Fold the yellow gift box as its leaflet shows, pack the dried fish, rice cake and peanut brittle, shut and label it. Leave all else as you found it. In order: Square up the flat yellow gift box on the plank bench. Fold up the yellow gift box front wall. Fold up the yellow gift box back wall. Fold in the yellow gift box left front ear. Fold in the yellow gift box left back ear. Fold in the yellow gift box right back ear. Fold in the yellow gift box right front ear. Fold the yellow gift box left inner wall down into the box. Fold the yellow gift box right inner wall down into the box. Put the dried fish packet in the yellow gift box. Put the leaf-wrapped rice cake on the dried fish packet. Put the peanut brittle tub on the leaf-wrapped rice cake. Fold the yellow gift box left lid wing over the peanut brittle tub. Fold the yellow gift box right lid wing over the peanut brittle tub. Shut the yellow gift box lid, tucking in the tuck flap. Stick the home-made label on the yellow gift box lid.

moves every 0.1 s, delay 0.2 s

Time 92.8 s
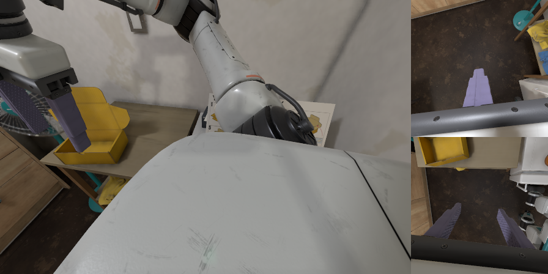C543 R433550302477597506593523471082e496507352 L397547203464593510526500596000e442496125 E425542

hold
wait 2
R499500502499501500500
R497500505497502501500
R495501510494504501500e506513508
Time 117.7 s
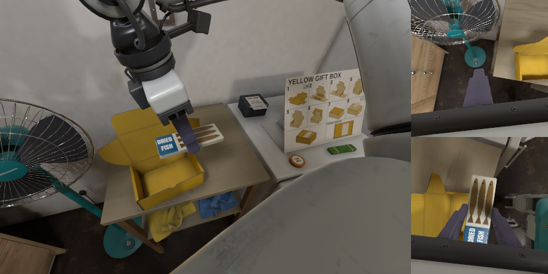C546 R492565308521597513542503409055e550493322 L406546279479593531583500555000e389495190 E467546

R504504493500498497500e494491491
R503503497500499498500e496494494
hold
R500499500
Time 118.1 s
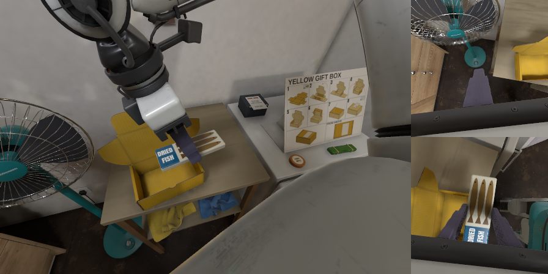C546 R493567304525596514546501411055e546487317 L406546279479593531583500555000e389495190 E467546

hold
hold
R488518507
R476537514
R470547517
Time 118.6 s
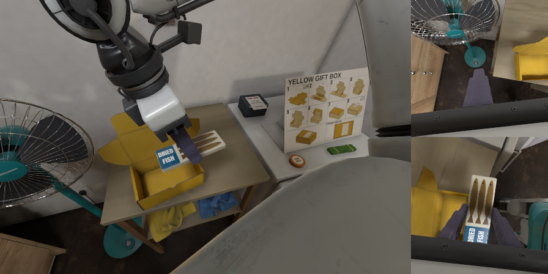C546 R493567304526596513546500411055e546486317 L406546279479593531583500555000e389495190 E467546

R468550518
R468555518e462530505
R470559518e463533503
R476559514501500501500
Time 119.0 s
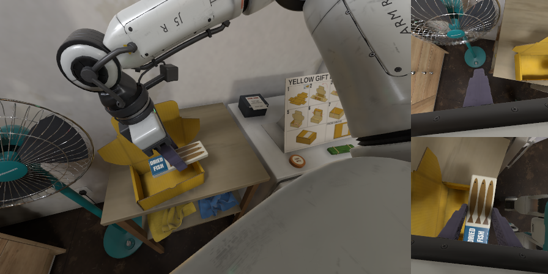C546 R481586311527596513546499411055e532496321 L406546279479593531583500555000e389495190 E467546

R484557509
R489553506
R492548505
R496534503
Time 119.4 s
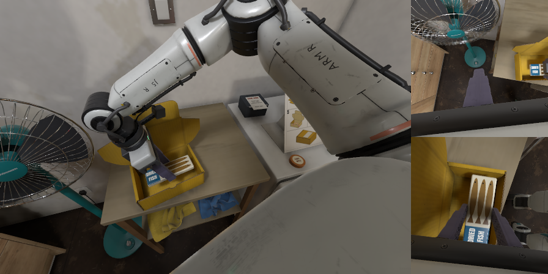C546 R471611316527595513545499411055e518511322 L406546279479593531583500555000e389495190 E467546

R499519501500499500516
R500508500
hold
hold
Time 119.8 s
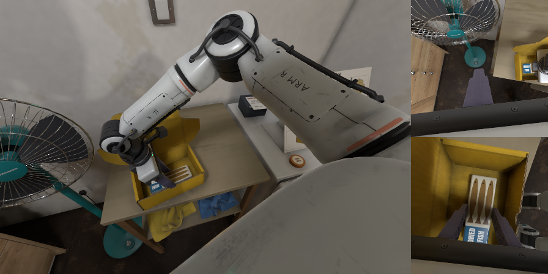C546 R469627318527595513546500411055e513521322 L406546279479593531583500555000e389495190 E467546

hold
hold
hold
hold
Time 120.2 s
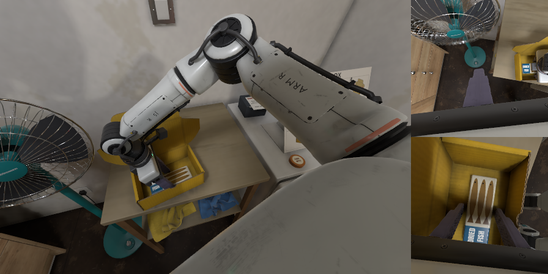C546 R469627318527595513546500411071e513522322 L406546279479593531583500555000e389495190 E467546

R499477499
R500454499500501500497e511470498
R513448504500501501500e524464502
R529455509e538467507
R548471517500501501500e552475512
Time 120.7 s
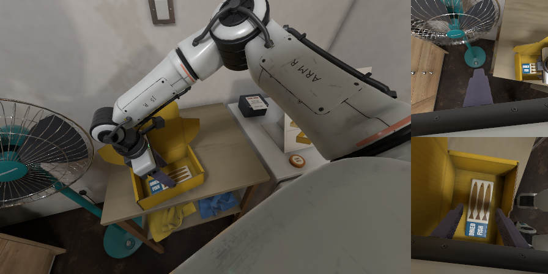C546 R469615318526596514546500411071e515515322 L406546279479593531583500555000e389495190 E467546

R562487522500502501500e562482513
R568496523500502501497e571498515
R568499522500502501500e579516515
R569500522500502501497e583522507
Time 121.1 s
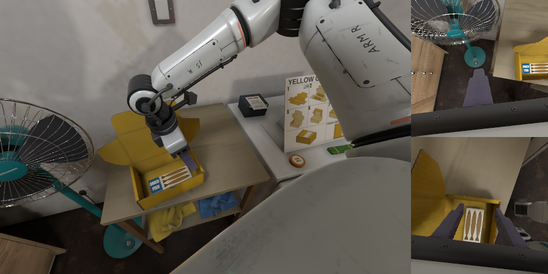C546 R491604326523596514544502410065e537504327 L406546279479593531583500555000e389495190 E467546

R570500521500502501500
R570500517500503502497
R571500514501504503500
R569501511501504503500
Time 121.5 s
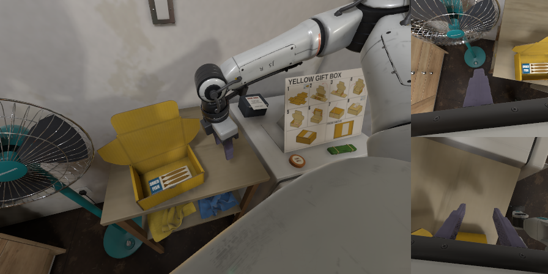C546 R521603335520597513542503409059e573511329 L406546279479593531583500555000e389495190 E467546

R566502510500503502500
R563502509500503502500
R562502509500503502500e545558446
R565502510501503502500e534543443
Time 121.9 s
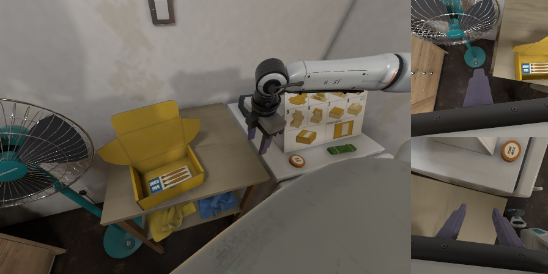C546 R550603340514598512537506407059e609528313 L406546279480593531583500555000e389495190 E467546

R571501511501504502500e526530442
R574500511501504502500e517525447
R574501511500504502500e510521456
R574502511500504502500e506515464
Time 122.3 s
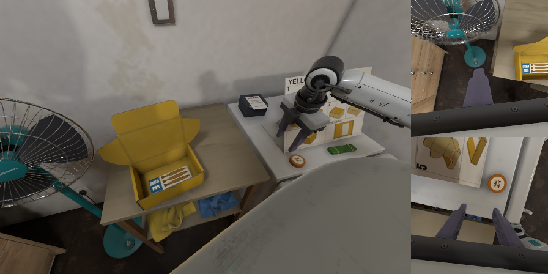C546 R578603344509599513532509406059e625548288 L406546279479593531583500555000e389495190 E467546

R573501511501504503500e503511473
R573501511501504503500e501507483
R573501511500503503500e501501492
R568501511500503503500e501496500
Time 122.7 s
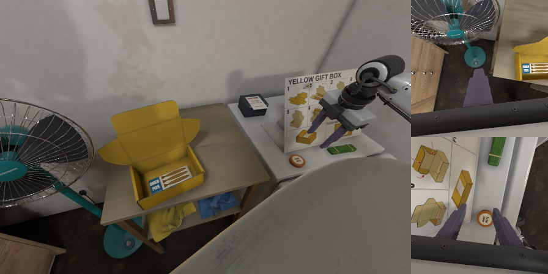C546 R609604349504599513526512404059e628556272 L406546279479593531583500555000e389495190 E467546

R561501510501503502500e500496506
R554503509501503501500e500494509
R550508508501503501500e500493512
R537508506e499496510
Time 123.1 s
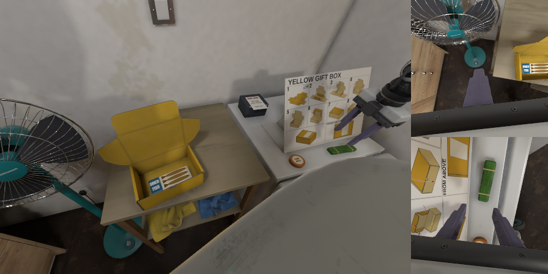C546 R636605353498599513521513403059e629556271 L406546279479593531583500555000e389495190 E467546

R518504504
R505501502500500499500
hold
hold
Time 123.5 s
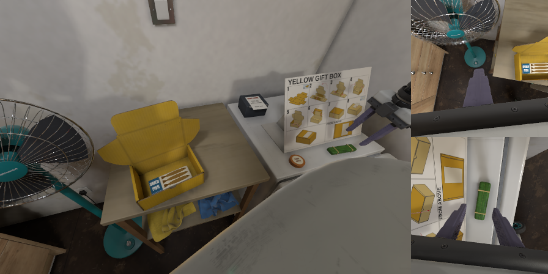C546 R648608355497599514519514403059e628554275 L406546279479593531583500555000e389495190 E467546

R500518501
R500536502
R500543502500501500500e497512499
R500540501500501500497
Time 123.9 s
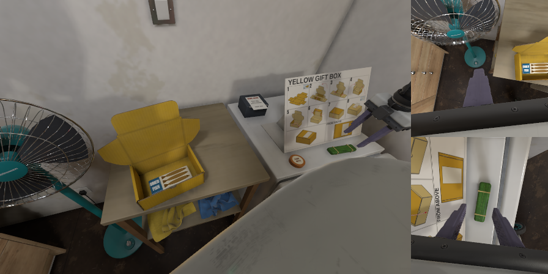C546 R648613355498599513519514403059e628555275 L406546279479593531583500555000e389495190 E467546

R500528500
R500515500
hold
R500501500500500500497
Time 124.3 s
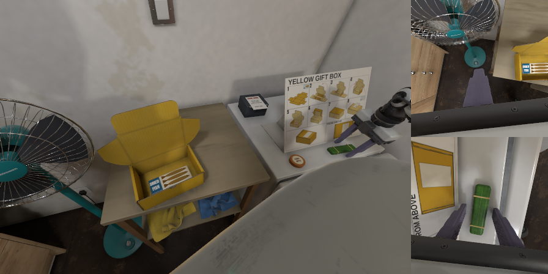C546 R648627355498599513518514403058e627558275 L406546279479593531583500555000e389495190 E467546

hold
R500500500500500500497
hold
R500500500501500500497
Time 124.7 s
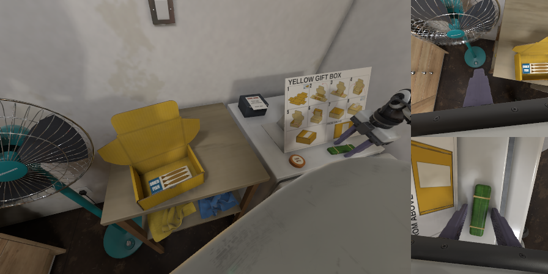C546 R648628355498599513518513403050e627558275 L406546279479593531583500555000e389495190 E467546

hold
R500500499500500500497
R500500500
R500500500500500500497
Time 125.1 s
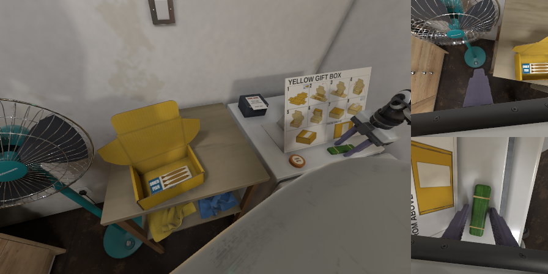C546 R648628355498599514518514403044e627559274 L406546279479593531583500555000e389495190 E467546

hold
R500500500500500500497
hold
R500500500500500500497
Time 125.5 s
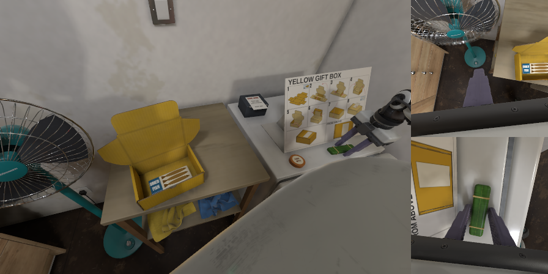C546 R648628355498599514518514403038e627559274 L406546279479593531583500555000e389495190 E467546

hold
R500500500500500500497
hold
hold
hold
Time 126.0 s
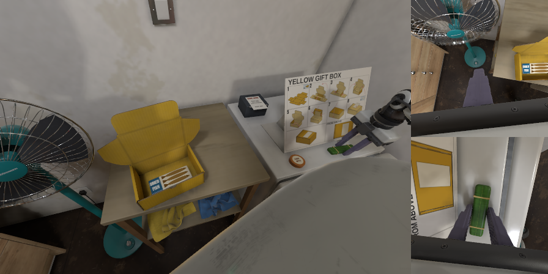C546 R648628355498599514518514403034e627559274 L406546279479593531583500555000e389495190 E467546

hold
R500477500
R497454500e503491500
R484446498499499500497e502492498
R469452495499498500508e502495496
R450469492498497499500e501501493
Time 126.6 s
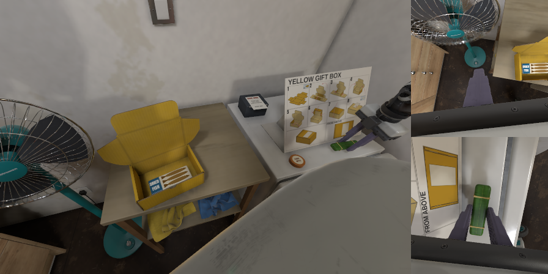C546 R648618355498599514518514403033e628556274 L406546279479593531583500555000e389495190 E467546

R434487489498496500500e500505494
R427497489498496500500e501499496
R426499488498496501500e502490501
R425500488497496501500e501489509
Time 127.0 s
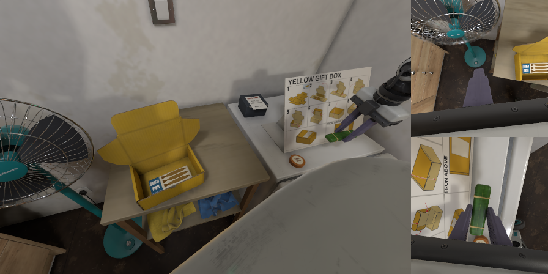C546 R628604352499599513522512403033e628556271 L406546279479593531583500555000e389495190 E467546

R425500488497496501500e499491518
R425500489498496501500e496491526
R425500488498496501500e492487535
R425499488498496500500e489482542
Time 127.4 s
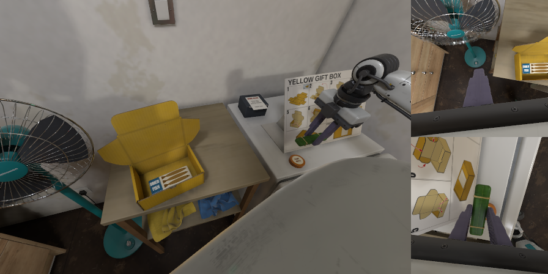C546 R596604347499600509528509404033e629552275 L406546279479593531583500555000e389495190 E467546

R425500488498496500500
R425499489498496501500
R426500489497496501500
R426500489498496501500
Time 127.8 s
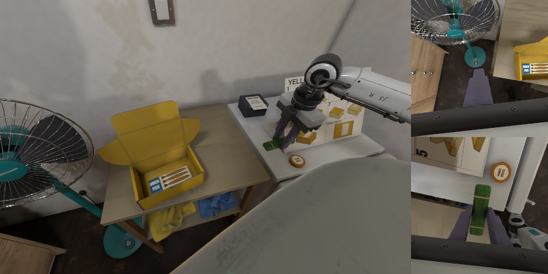C546 R564604342500600507534507406033e624544293 L406546279479593531583500555000e389495190 E467546

R425499488498496501500
R425499486498496501500e437470549
R426500484498496501500e432472541
R427500481499497501500e428479533
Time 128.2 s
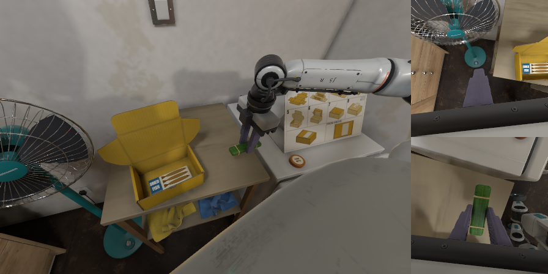C546 R533604337500600504539503408033e605530317 L406546279479593531583500555000e389495190 E467546

R428501478499498501500e427485525
R428502476499498501500e425489517
R430505475499498501500
R437514478
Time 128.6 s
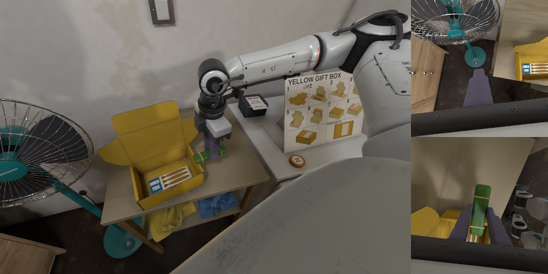C546 R501604329501600502544501410033e574521332 L406546279479593531583500555000e389495190 E467546

R448525482499499501500
R463536489
R477542495
R489534499
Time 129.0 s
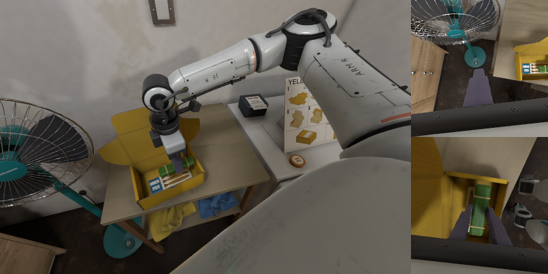C546 R475610319501600500546499411033e545522334 L406546279479593531583500555000e389495190 E467546

R496520501501500501514
R499509501
R500503500500500500500
hold
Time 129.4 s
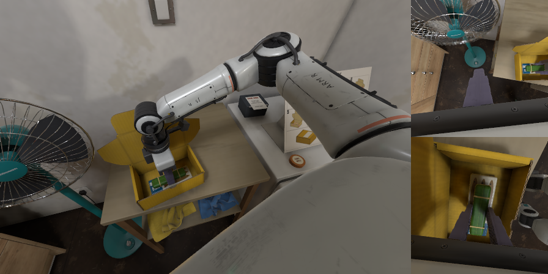C546 R469623318500600500546500411033e537530334 L406546279479593531583500555000e389495190 E467546

hold
hold
hold
hold
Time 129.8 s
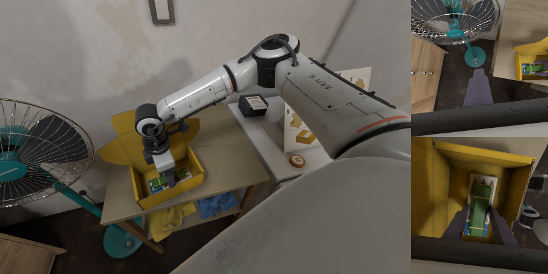C546 R469624318501600500546500411047e537530334 L406546279479593531583500555000e389495190 E467546

R501477501e504484499
R504455502500501500508
R520452507500503500500
R539463513500506500523
R555478519500509500500
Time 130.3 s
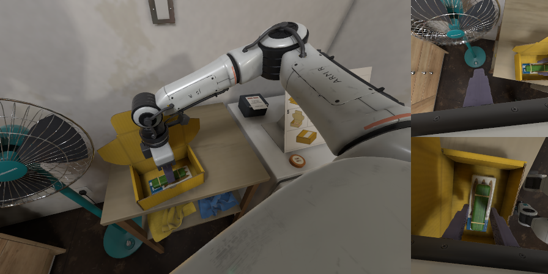C546 R470614318500600500545500411047e540524334 L406546279479593531583500555000e389495190 E467546

R565492522499510499512
R569498523499511499500e571504490
R570499522500513499500e570507483
R571500519500518499500e569513476
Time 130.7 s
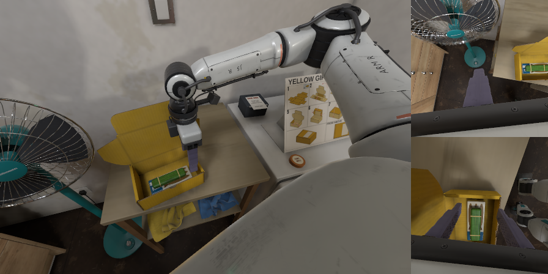C546 R491604326500600500535500406082e565520334 L406546279479593531583500555000e389495190 E467546

R572501515500524499500e569518468
R572501511500531499500e564522461
R573501507500537499500
R574502505499540499500
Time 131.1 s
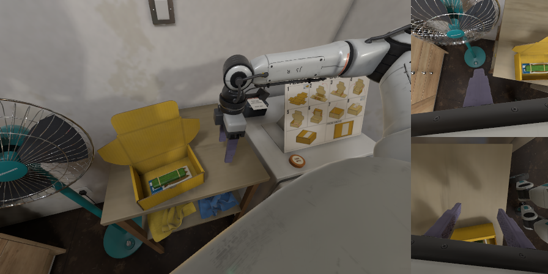C546 R522603334499600500508500400082e596525323 L406546279479593531583500555000e389495190 E467546

R574502505499541499500
R574502505500541498500
R573502505500541498500e523532448
R569502505500538498500
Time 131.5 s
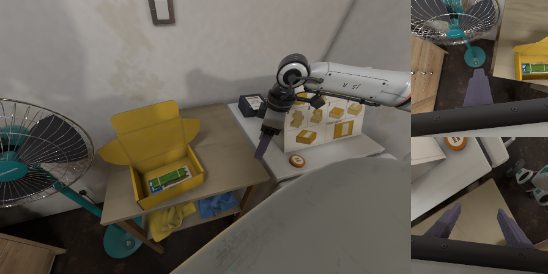C546 R553604337499600500453499412082e620540301 L406546279479593531583500555000e389495190 E467546

R562504504499535499500
R554509504499530499500e508503471
R545513503500524498500e506500477
R527509502500514498500
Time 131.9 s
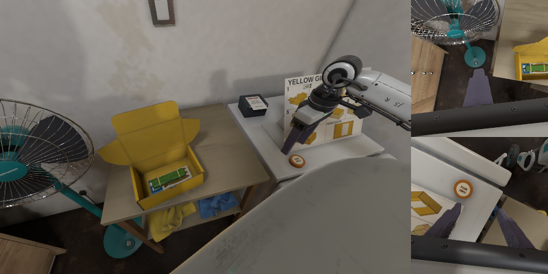C546 R582605339499600500413499451082e628551280 L406546279479593531583500555000e389495190 E467546

R509503502
hold
hold
R500518501
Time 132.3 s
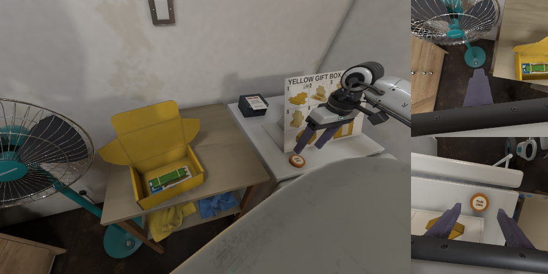C546 R594608340499600499404499472082e629551274 L406546279479593531583500555000e389495190 E467546

R499536502
R499544501e500501500
R499541501501500500497e499503501
R500528500501500500496e499502501
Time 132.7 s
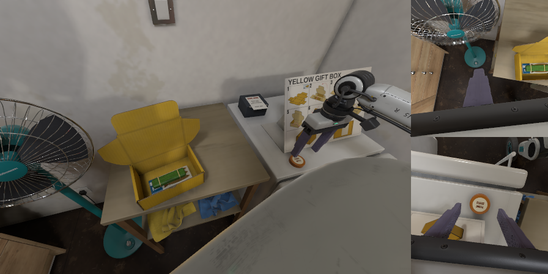C546 R594616340500600499404500472082e629550274 L406546279479593531583500555000e389495190 E467546

R500514500
R500505500
R500501500500500500497
hold
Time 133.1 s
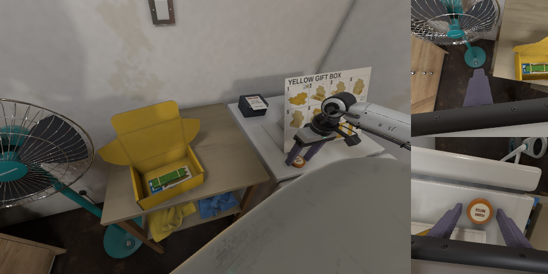C546 R594629340500600500404500472078e629551275 L406546279479593531583500555000e389495190 E467546

R500500500500500500497
hold
R500500500500500500497
hold
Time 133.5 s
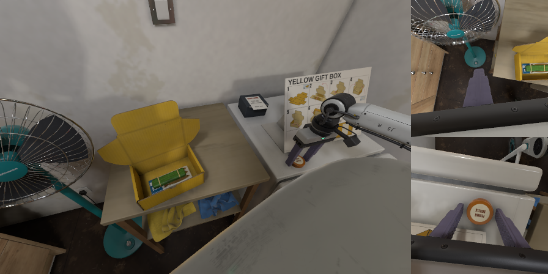C546 R594629340500600500404500472072e629551275 L406546279479593531583500555000e389495190 E467546

R500500500500500500497
hold
R500500500500500500497
hold
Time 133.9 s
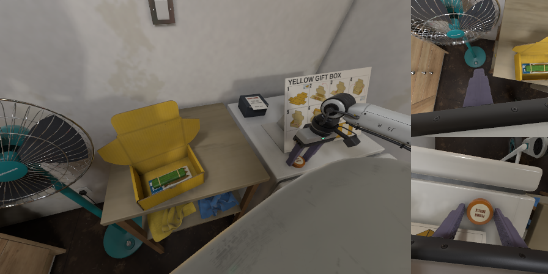C546 R594629340500600500404500472066e629551275 L406546279479593531583500555000e389495190 E467546

R500500500500500500497
hold
R500500500500500500497
hold
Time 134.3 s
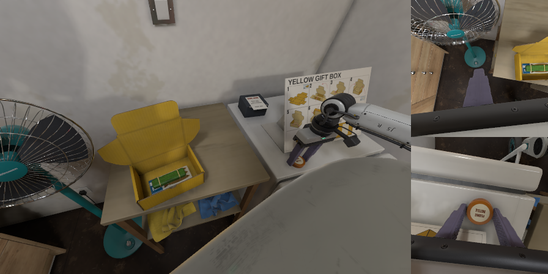C546 R594629340500600500404500472060e629551275 L406546279479593531583500555000e389495190 E467546

R500500500500500500497
hold
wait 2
R500477500
R498455500e500500499
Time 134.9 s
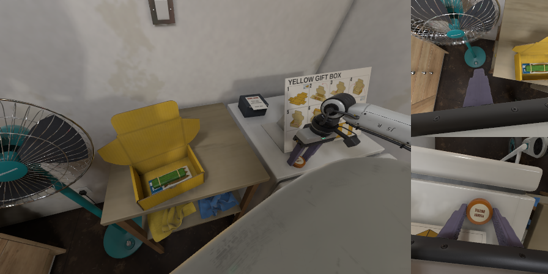C546 R594629340500600500404500472057e629551275 L406546279479593531583500555000e389495190 E467546

R489447499500495500500e499500505
R478450498500487500500e498495513
R458466497499476500500e495491526
R440483496499467500500e491485538
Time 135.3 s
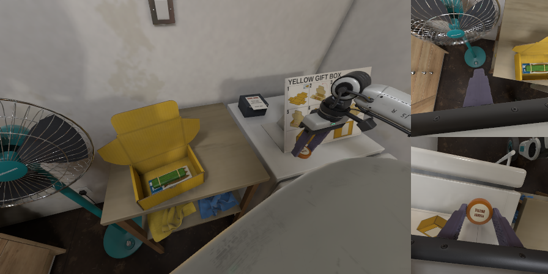C546 R591611340500600500406500467057e629551275 L406546279479593531583500555000e389495190 E467546

R432493496500462499500e486480546
R430497495500461500500
R430499495499461501500
R430500495499461501500
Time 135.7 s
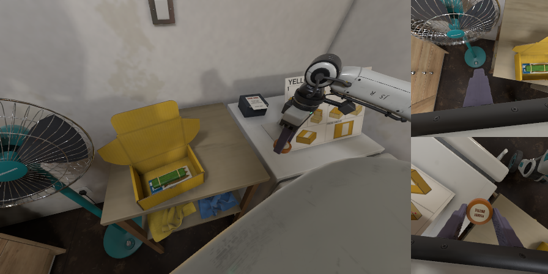C546 R565604338501600500433501426057e625545290 L406546279479593531583500555000e389495190 E467546

R429499495500461501500
R429499494500461501500e448471549
R430499492500465501500
R430499490500469501500
